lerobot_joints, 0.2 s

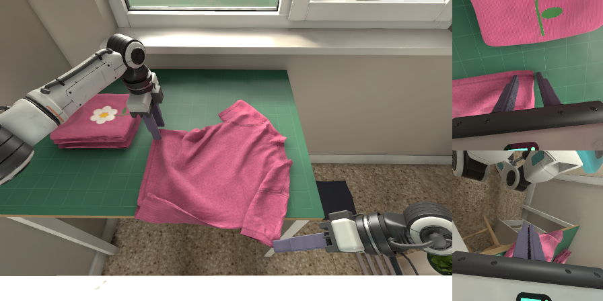R joints 19 79 -63 136 -94 32 -150, 235 -121 793, 3 72 -69, -11 69 72, 3. L joints 64 24 -62 61 61 -92 -60, 583 216 784, 0 0 -100, 100 -1 0, 43. Torso joints 336. Base. Head 0 55. Camera 142 0 1294, 57 0 -82, 0 -100 0
{"right_j1.pos": 18.6, "right_j2.pos": 78.9, "right_j3.pos": -63.4, "right_j4.pos": 135.6, "right_j5.pos": -94.0, "right_j6.pos": 32.0, "right_j7.pos": -149.6, "right_grip.pos": 2, "left_j1.pos": 63.8, "left_j2.pos": 24.2, "left_j3.pos": -61.5, "left_j4.pos": 60.8, "left_j5.pos": 61.3, "left_j6.pos": -92.0, "left_j7.pos": -60.3, "left_grip.pos": 33, "t1.pos": 336.3, "forward.pos": 0.0, "left.pos": 0.0, "turn_left.pos": 0.0, "pan.pos": -0.1, "tilt.pos": 54.9}

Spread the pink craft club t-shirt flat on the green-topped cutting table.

{"right_j1.pos": 18.6, "right_j2.pos": 79.0, "right_j3.pos": -63.4, "right_j4.pos": 135.6, "right_j5.pos": -94.0, "right_j6.pos": 32.0, "right_j7.pos": -149.5, "right_grip.pos": 0, "left_j1.pos": 63.5, "left_j2.pos": 24.0, "left_j3.pos": -61.6, "left_j4.pos": 60.4, "left_j5.pos": 61.1, "left_j6.pos": -91.5, "left_j7.pos": -60.4, "left_grip.pos": 33, "t1.pos": 336.3, "forward.pos": -0.1, "left.pos": 0.0, "turn_left.pos": 0.0, "pan.pos": -0.1, "tilt.pos": 54.9}
